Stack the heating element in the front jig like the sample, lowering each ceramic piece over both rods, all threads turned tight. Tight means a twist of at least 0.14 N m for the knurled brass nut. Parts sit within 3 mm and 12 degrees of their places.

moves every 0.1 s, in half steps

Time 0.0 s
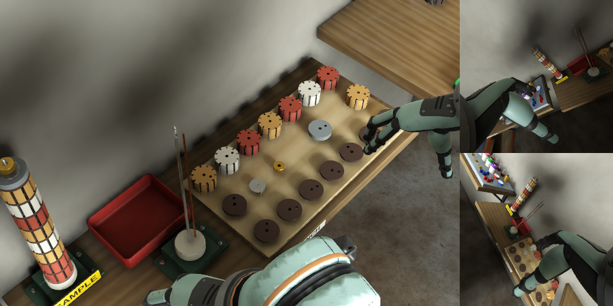C552 R552654368500600500410500543080t513490603i518589604m503590605e634569349 L491643308500600500590500457081t513510603i518411604m503410605e489622230

R502496496 L502496496
B503498498
B509493493
B518486486
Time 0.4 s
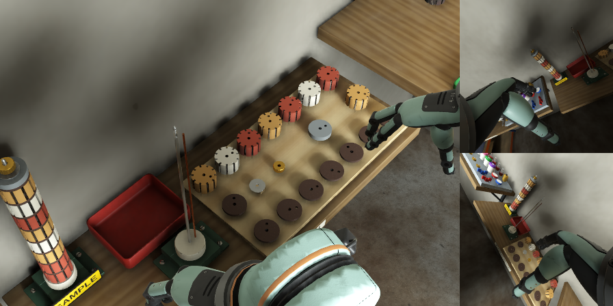C552 R553653370500600500410500544080t513490603i518589604m503590605e634569351 L491642311500600500590500456081t513510603i518411604m503410605e488622233

B527478479
B535472473
B541467468
B545463464
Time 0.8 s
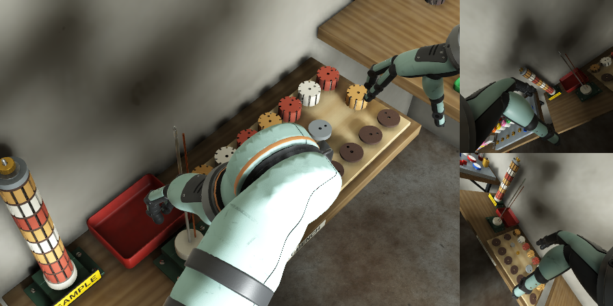C552 R555654394500600500415500552080t513490603i518589604m503590605e635569365 L488643341500600499585499448081t513510603i518411604m503410605e480622259

B548461461
B549460461
L504496495 B548460461
B546462463
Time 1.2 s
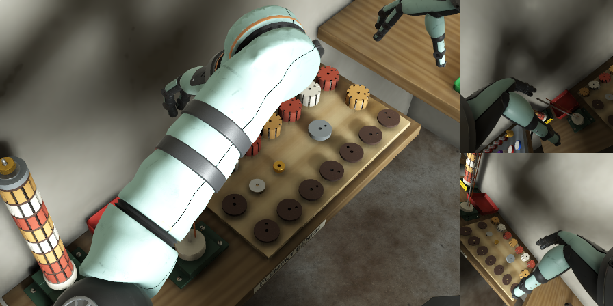C552 R563654423500600499421500562080t513490603i518589604m503590605e638569384 L490643379500600499579499438081t513510603i518411604m503410605e471622298

B543465466
B538469470
B531475475
B523482481
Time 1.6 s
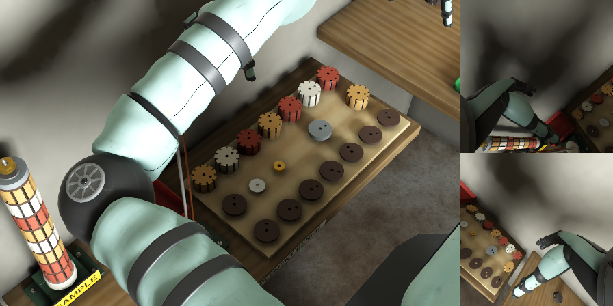C552 R570654444500600499427501569080t513490603i518589604m503590605e643568399 L494644406500600499573499432081t513510603i518411604m503410605e468621329

B515489488
hold
hold
hold
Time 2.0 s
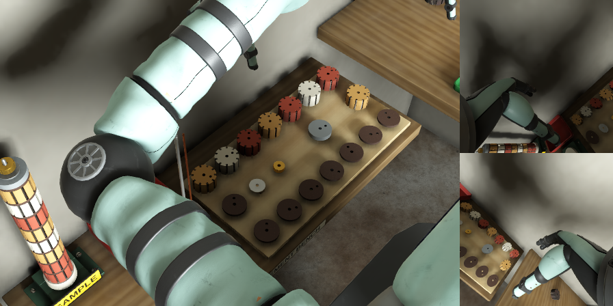C552 R572653446500600500428500569080t513490603i518589604m503590605e643568401 L495643409500600500572500431081t513510603i518411604m503410605e467621336

hold
hold
hold
hold
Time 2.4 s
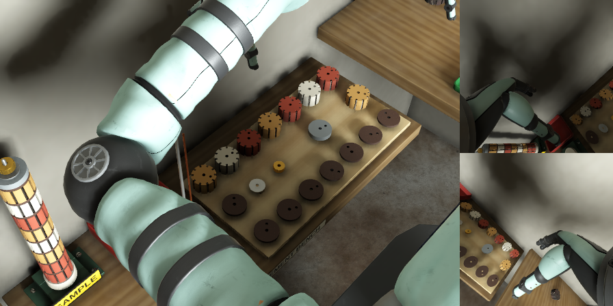C552 R572654447500600499428500569080t513490603i518589604m503590605e644569402 L495643410500600499572499431081t513510603i518411604m503410605e468622336

hold
hold
hold
hold
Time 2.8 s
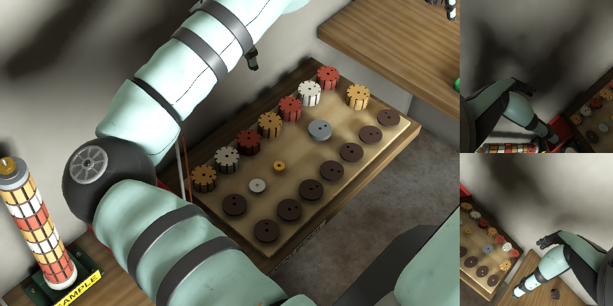C552 R572654446500600500428500569080t513490603i518589604m503590605e644569402 L495643409500600500572500431081t513510603i518411604m503410605e468622336

Ri499500500m500494500
Ri497500500m500472495
Ri496500500m501453477
Ri496500500m502456463
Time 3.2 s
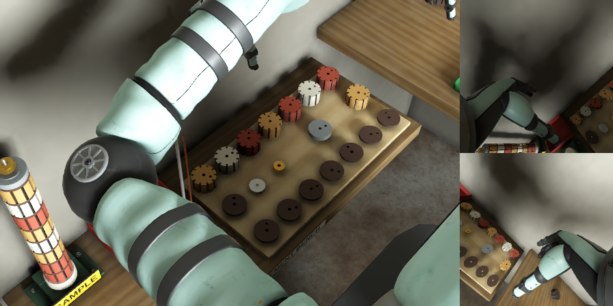C552 R572654446500600500428500569068t513490603i515589604m502552593e644569402 L495643409500600499572500431081t513510603i518411604m503410605e468622336

Rm503475466
hold
Rm500498493
Rm500499495
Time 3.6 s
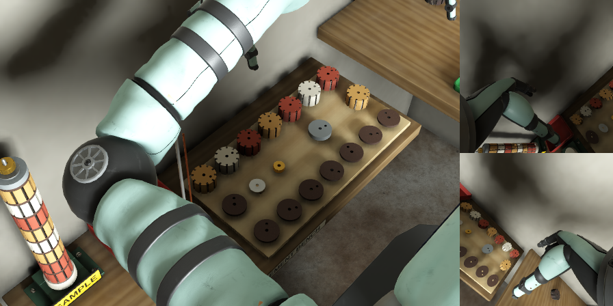C552 R572654446500600500428500569060t513489603i513588604m505537566e644569402 L495643409500600499572500431081t513510603i518411604m503410605e468622336

R498500498t500502501i500497501 L499496494t500498501i500502501m500503500
R488516502496498503500t500508501i500492501 L488496480507500495500t500492501i500508501m500508500
R473538509489494507500t500512501i500488501m500500499 L474496466514498488500t500489501i500511501m500512500
R458560517484490512500t500512501i500490500 L458496450520498482500t500488500i500512500m500512500
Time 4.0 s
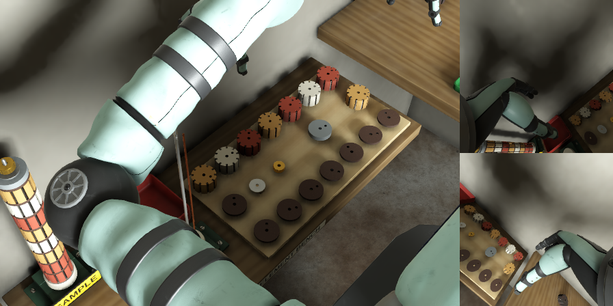C552 R569658447498600495427502568050t513495604i513580607m505536562e644575409 L492643406504600505572500431072t513503605i518419606m503418605e463624331

R447576523482488514500i500494499 L448496437525498479500t500488500i500511500m500512500e446558416
R444582525480488516500t500506499i500500499 L446498433525496475500t500488500i500511500m500512500
R444584525480488516500t500503498i500498499 L446498433525496475500t500494500i500503500m500502500
R442584525480488516500t500499500i500495500 L446496431527496477500t501482498i500511499m500506499
